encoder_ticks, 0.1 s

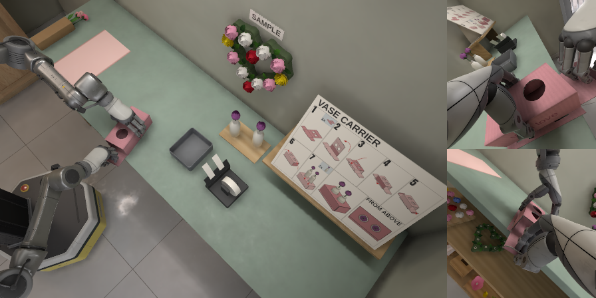R joints 30 43 -64 114 15 -45 41, 561 -71 814, 15 14 -98, 73 66 20, 8, tips 16 37 133, 24 60 133, 6 63 134, -11 60 131. L joints 46 31 -57 94 44 -54 18, 676 26 845, 3 -4 -100, -67 74 -5, 88, tips 10 2 134, 25 -102 135, 7 -103 135, -11 -103 131. Torso joints 760. Base. Camera 858 -641 1930, 13 38 -91, 95 -32 0
2389,2539,1325,3350,2220,1535,2517,8,16,37,133,24,60,133,6,63,134,-11,60,131,2572,2400,1403,3119,2546,1434,2249,88,10,2,134,25,-102,135,7,-103,135,-11,-103,131,760,0,0,2048

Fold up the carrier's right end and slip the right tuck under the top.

2482,2532,1286,3346,2343,1431,2511,0,18,53,128,23,56,133,6,59,134,-11,60,132,2572,2399,1403,3118,2546,1434,2250,73,9,-16,135,24,-93,136,7,-98,135,-11,-100,132,759,0,0,2048
